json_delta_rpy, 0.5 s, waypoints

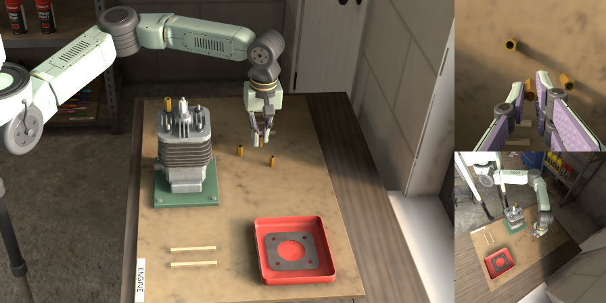R 779 134 71, 0 -1 -100, -100 -6 0, 12. Base. Camera 593 -1036 1005, 7 76 -64, 100 -7 2

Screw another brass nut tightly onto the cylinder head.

{"arm": {"position": {"x": -3.5, "y": -1.7, "z": 122.7}, "rotation": {"roll": 0.4, "pitch": 0.7, "yaw": 57.2}, "grip": 0.00}}
